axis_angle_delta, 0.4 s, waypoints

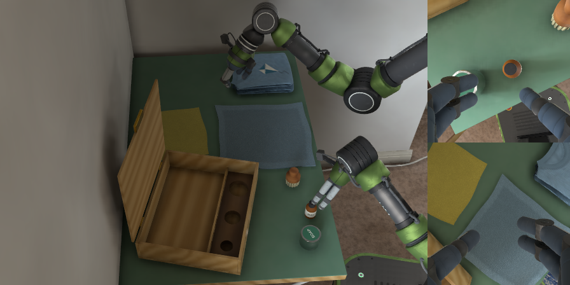R 661 -301 237, 17 -22 -96, -57 -82 9, 41, tips 0 -30 146, 12 29 147, -12 29 147. L 362 -2 115, 34 12 -93, -35 -90 -25, 46, tips 0 32 146, 12 -31 147, -12 -31 147. Base. Camera 469 928 1349, 14 -65 -75, -98 -19 -1

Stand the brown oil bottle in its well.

right position: -5.2 -8.8 -5.0; rotation: 0.39 0.14 -0.91 29.8; gripper: 4.1; thumb: 0.0 0.1 0.0; index: 0.0 0.0 0.0; middle: 0.0 0.0 0.0
left position: 2.0 -1.6 -1.0; rotation: -0.43 0.85 0.32 15.9; gripper: 4.6; thumb: 0.0 0.0 -0.1; index: 0.0 -0.1 0.0; middle: 0.0 -0.1 0.0
base: 0.0 0.0 0.0
